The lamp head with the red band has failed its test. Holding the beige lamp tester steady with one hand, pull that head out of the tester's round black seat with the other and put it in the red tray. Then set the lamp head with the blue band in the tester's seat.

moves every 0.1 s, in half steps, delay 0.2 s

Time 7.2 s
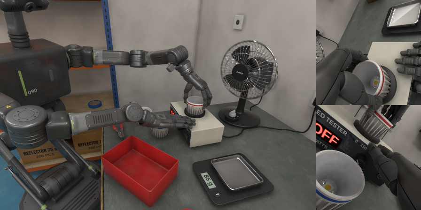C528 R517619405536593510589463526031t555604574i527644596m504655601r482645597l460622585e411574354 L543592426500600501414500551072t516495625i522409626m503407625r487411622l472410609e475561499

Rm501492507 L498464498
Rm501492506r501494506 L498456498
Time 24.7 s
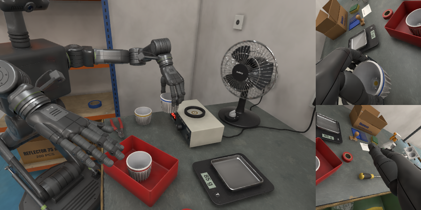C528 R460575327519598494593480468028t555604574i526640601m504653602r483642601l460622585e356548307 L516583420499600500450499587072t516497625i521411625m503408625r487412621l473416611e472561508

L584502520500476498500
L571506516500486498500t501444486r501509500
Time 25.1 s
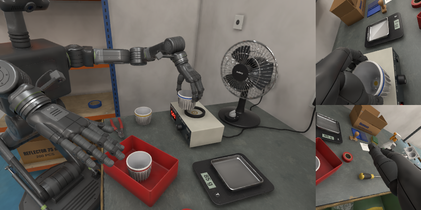C528 R460575327519598494593480468028t555604574i526641601m504653602r483642601l460622585e356548307 L534583424500600500435500576072t516497625i521411625m503408625r487412621l473416611e474559503

L529504508
L514502504
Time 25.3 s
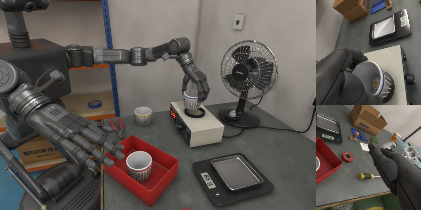C528 R460575327519598494593480468028t555604574i526641601m504653602r483642601l460622585e356548307 L540584425500600500434499575072t516497625i521411625m503408625r487412622l473416611e475558500

hold
L498496500
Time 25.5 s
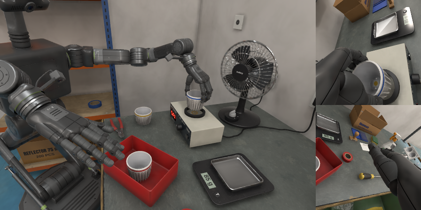C528 R460575327519598494593480468028t555604574i526641601m504653602r483642601l460622585e356548307 L543585426500600500434500575072t515497625i521411625m503408625r487412622l473416611e475558498

Ri500499500r500499500
Ri500503496r499503496
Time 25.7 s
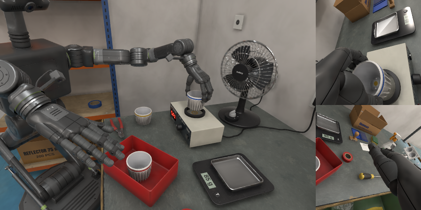C528 R460575327519598494593480468028t555604574i526641601m504653602r483642601l460622585e356548307 L543585426500600500434500576072t515497625i521411625m503408625r487412622l473416611e475558498

L496504501498500498500
L494512501
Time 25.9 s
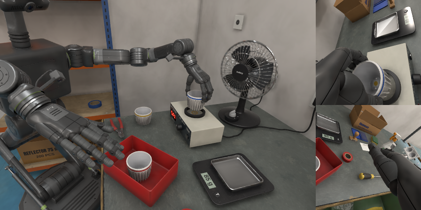C528 R460575327519598494593480468027t555604574i526639602m504653602r483640603l460622585e356548307 L543585426500600500434500575072t515497625i521411625m503408625r487412622l473416611e475558498

L494518503498500498500
Rr500503496 L498516502
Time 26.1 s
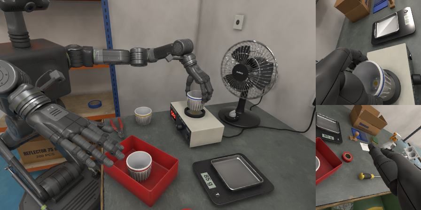C528 R460575327519598494593480468028t555604574i526640601m504653602r482642602l460622585e356548307 L543585426501600500434501576072t515497625i521411625m503408625r487412622l473416611e475559498

L500514502
Ri500499500 L498514500
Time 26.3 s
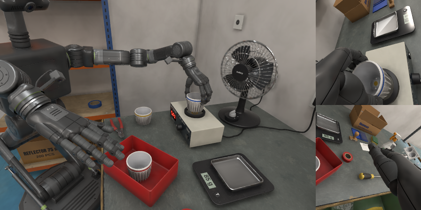C528 R460575327519598494593480468028t555604574i526641601m504653602r482642601l460622585e356548307 L543588426501600499434502576072t515497625i521411625m503408625r487412622l473416611e475560499

Ri501503496 L498512500
L498510500
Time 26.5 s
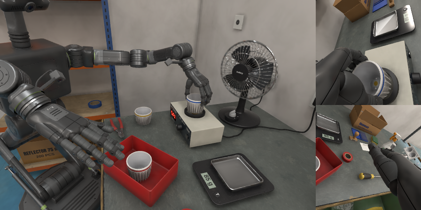C528 R460575327519598494593480468028t555604574i526641601m504653602r483642601l460622585e356548307 L543589426502600499434502576072t515497625i521411625m503408625r487412622l473416611e475561500

L497508504
L497506508
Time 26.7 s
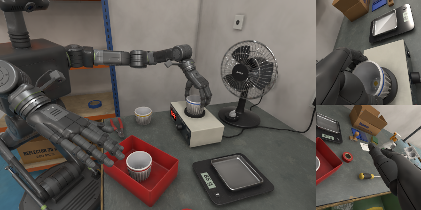C528 R460575327519598494593480468028t555604574i526640602m504653602r483642601l460622585e356548307 L543591426501600499434502576072t515497625i521411625m503408625r487412622l473416611e475562500

L497506508
Ri500499500 L497510504e499500504
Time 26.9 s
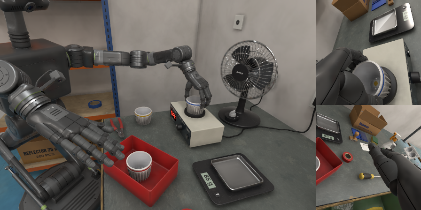C528 R460575327519598494593480468028t555604574i527641600m504653602r483642601l460622585e356548307 L543592427502600499434502576072t515497625i521411625m503408625r487412622l473416611e474562500

Ri500503496 L498514502
L498520502
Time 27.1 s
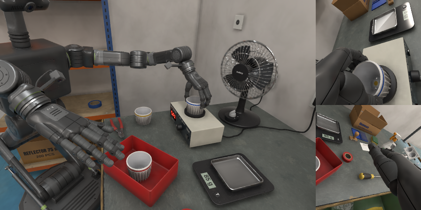C528 R460575327519598494593480468028t555604574i527641600m504653602r483642601l460622585e356548307 L543592427502600499435502576072t515497625i521411625m503408625r487411622l473416611e474563501

hold
L498520502
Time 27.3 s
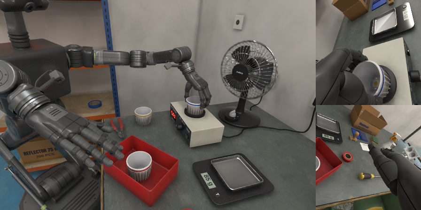C528 R459575327519598494593480468028t555604574i526640602m504653602r483642601l460622585e356548307 L543593427502600499434502575072t515497625i521411625m503408625r487411622l473415611e474562501

Ri500499500
Ri500503496
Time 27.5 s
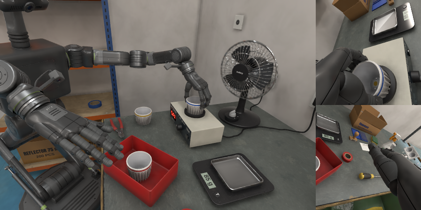C528 R459575327520598494593479468028t555604574i526641600m504653602r483642601l460622585e356548307 L543593427503600498434503575072t515497625i521411625m503408625r487411622l473415610e474563501

hold
L498514502502500502500
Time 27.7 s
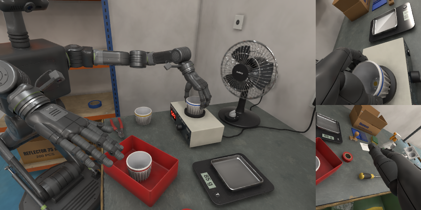C528 R459575327519598494593480468028t555604574i526639602m504653602r483642601l460622585e356548307 L543593427503600498434503575072t516497625i521411625m503408625r487412622l473415610e474563501

L498500500502500500500
Ri500499500 L498492498500500500500
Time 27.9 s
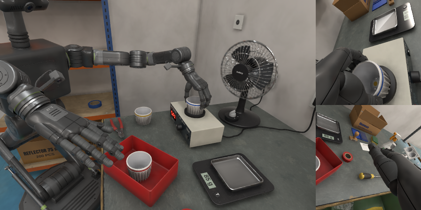C528 R459575327519598494593480468028t555604574i526641601m504653602r483642601l460622585e356548307 L543593427503600498434503575072t516497625i521411625m503408625r487412622l473415610e474563501

L496490497
Ri501503496
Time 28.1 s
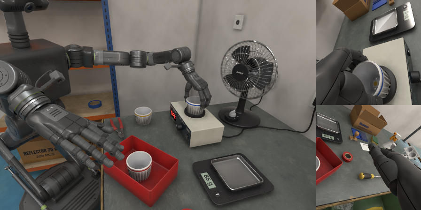C528 R460575327519598494593480468028t555604574i526641600m504653602r483642601l460622585e356548307 L543593427503600499434503575072t515497625i521411625m503408625r487412622l473415610e474563501

hold
hold
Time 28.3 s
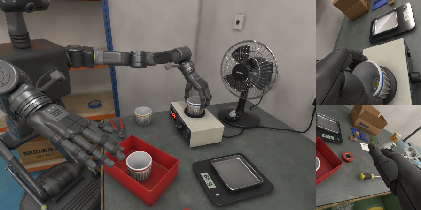C528 R460575327519598494593480468027t555604574i526638604m504653602r483642601l460622585e356548307 L543593426502600498434503575072t515497625i521411625m503408625r487412622l473415610e474563501

hold
L498492500
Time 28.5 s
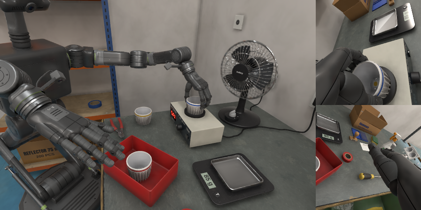C528 R460575327519598494593480468028t555604574i526640601m504653602r483642601l460622585e356548307 L543593426502600498434503575072t515497625i521411625m503408625r487411622l473415610e474563501

Ri500503496
Lt501452491i499529497m501517499r501508500
L498496500t500479500i499512500m501507500r501503500l500499500
L498500500t500501500i500499500m500499500r500499500
Lt500501500i500499500r500499500
Lt500501500i500499500m500498500r500498500l500498500
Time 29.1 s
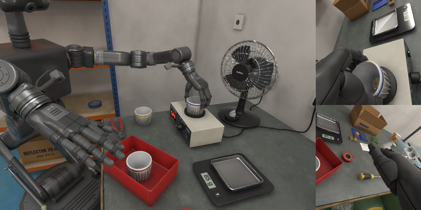C528 R460575327519598494593480468028t555604574i526640601m504653602r483642601l460622585e356548307 L543592426503600498434503575073t515497625i522411625m504408625r488411622l473414610e474562501

Lt500501500i500498500m500498500r500498500l500498499
Lt500503500i500495500m500496500r500495500l500495498
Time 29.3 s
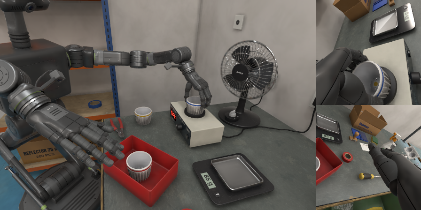C528 R460575327519598494593480468028t555604574i526640601m504653602r483642601l460622585e356548307 L543593426503600498434503575077t516500625i522409625m503406625r488410622l472414610e474563501

L498500502t500509499i500488500m500491500r500489500l500491497
L498498502t500511499m500490500r500488500l499486494
L498480502i499492499r500491500l500489495
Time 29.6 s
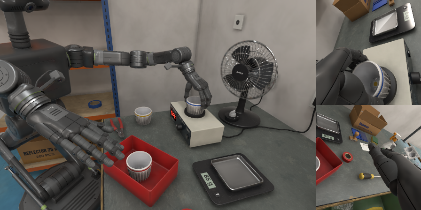C528 R460575327519598494593480468028t555604574i526640601m504653602r483642601l460622585e356548307 L543593426503600498434503575081t515501625i522407625m503404625r487408622l473414610e474563501

L498458502r500494500l500492496
L494428501l499493497
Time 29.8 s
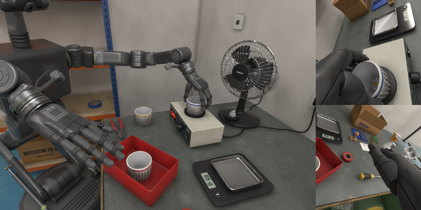C528 R460575327519598494593480468028t555604574i526640601m504653602r483642601l460622585e356548307 L543593426503600498434503575096t515508624i522397625m503397626r487399622l473406608e474563501

L490410503i500499500l498493497
L475402507l499495497
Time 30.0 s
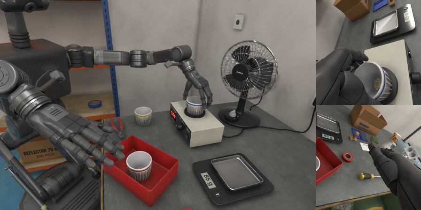C528 R460575327519598494593480468028t555604574i526640601m504653602r483642601l460622585e356548307 L543589426503600498434503575096t516512623i521395624m503394625r487394622l474403606e474561501

L455410516e495462522
L440428522l500498499
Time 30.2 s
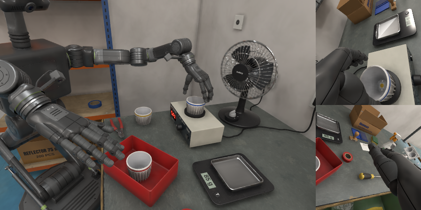C528 R460575327519598494593480468028t555604574i526640601m504653602r483642601l460622585e356548307 L542581427503600498434503575096t516512623i521394624m503394625r487393622l472398604e475558500

L438448526
L445466521
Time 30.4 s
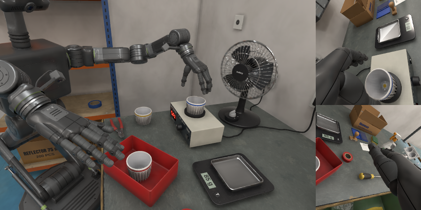C528 R460575327519598494593480468028t555604574i526640601m504653602r483642601l460622585e356548307 L539572428503600498434503575096t516512623i521394624m503394625r487393622l473399604e475554502

L455472516
L470480510
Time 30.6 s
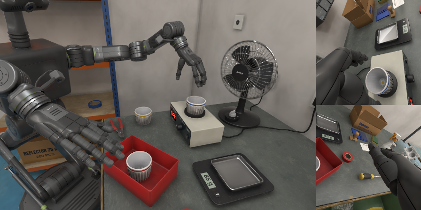C528 R459575327519598494593480468028t555604574i526641601m504653602r483642601l460622585e356548307 L532567430503600498434503575096t516512623i521394624m503394625r487393622l472397603e473552506

hold
hold
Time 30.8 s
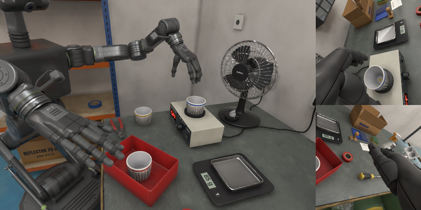C528 R460575327519598494593480468028t555604574i526641601m504653602r483642601l460622585e356548307 L528564432503600498434503575096t516512623i521394624m503394625r487393622l472396602e472552509

hold
Ri500499500
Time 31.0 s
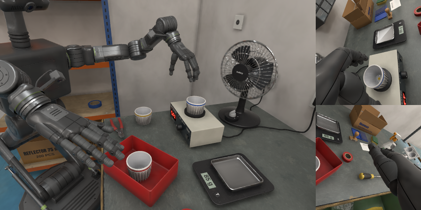C528 R460575327519598494593480468028t555604574i526641601m504653602r483642601l460622585e356548307 L526563433503600498434503575096t516512623i521394624m503394625r487393622l472396602e472552510

Ri500503496r500499500
Rr500503496
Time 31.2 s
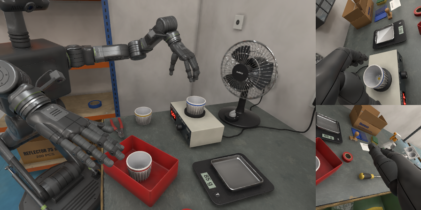C528 R460575327519598494593480468028t555604574i526641601m504653602r483642601l460622585e356548307 L527563433503600498434503575096t515512623i521394624m503394625r487393622l472396602e472552510

hold
hold
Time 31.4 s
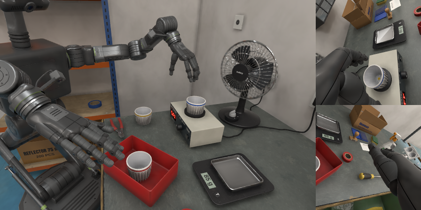C528 R460575327519598494593480468027t555604574i526639603m504653602r483641602l460622585e356548307 L527563433503600498434503575096t515512623i521394624m503394625r487393622l472396602e472552510

hold
hold
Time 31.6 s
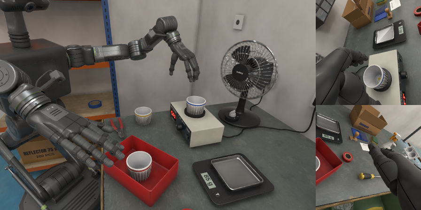C528 R460575327519598494593480468028t555604574i526641601m504653602r483641602l460622585e356548307 L527563433503600498434503575096t515512623i521394624m503394625r487393622l472396602e472552510

Ri500499500
Ri501503496
hold
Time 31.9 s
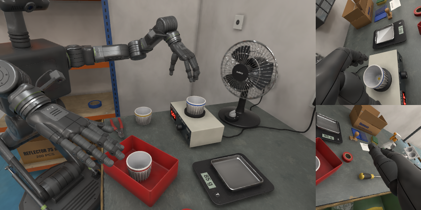C528 R460575327519598494593480468028t555604574i526641601m504653602r483642601l460622585e356548307 L527563433503600498434503575096t515512623i521394624m503394625r487393622l472396602e472552510

hold
hold
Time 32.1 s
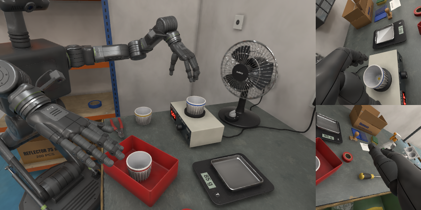C528 R460575327519598494593480468028t555604574i526640602m504653602r483642601l460622585e356548307 L527563432503600498434503575096t515512623i521394624m503394625r487393622l472396602e472552510

hold
Ri500499500
Ri500503496
hold
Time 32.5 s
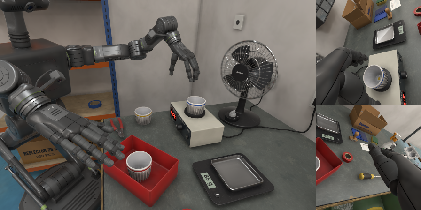C528 R460575327519598494593480468028t555604574i527641600m504653602r483642601l460622585e356548307 L527563432503600498434503575096t515512623i521394624m503394625r487393622l472396602e472552510

hold
hold
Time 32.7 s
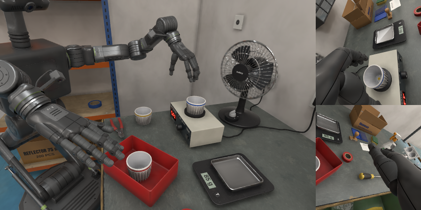C528 R460575327519598494593480468027t555604574i526639602m504653602r483642601l460622585e356548307 L527563432503600498434503575096t515512623i521394624m503394625r487393622l472396602e472552510

Ri500499500
Ri500503496
hold
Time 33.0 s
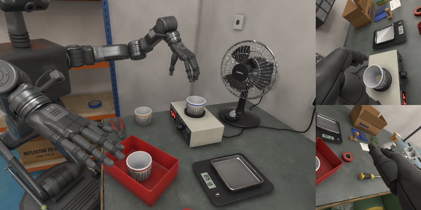C528 R460575327519598494593480468028t555604574i526641600m504653602r483642601l460622585e356548307 L527563432503600498434503575096t515512623i521394624m503394625r487393622l472396602e472552510

Rr500499500
Rr499503496
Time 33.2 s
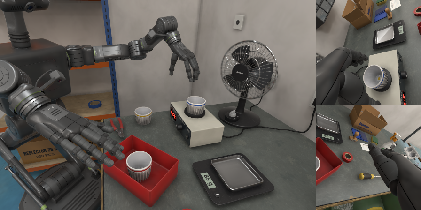C528 R460575327519598494593480468028t555604574i526639602m504653602r483642601l460622585e356548307 L527563433503600498434503575096t515512623i521394624m503394625r487393622l472396602e472552510

Ri500499500
Ri501502497
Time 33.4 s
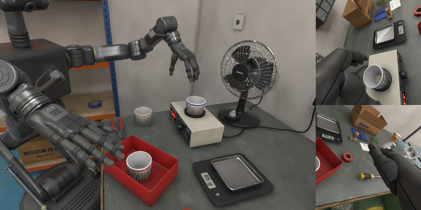C528 R460575327519598494593480468028t555604574i526641600m504653602r483641602l460622585e356548307 L527563433503600498434503575096t515512623i521394624m503394625r487393622l472396602e472552510

Ri501503496
Rr500503496
hold
hold
hold
Ri500503496
done
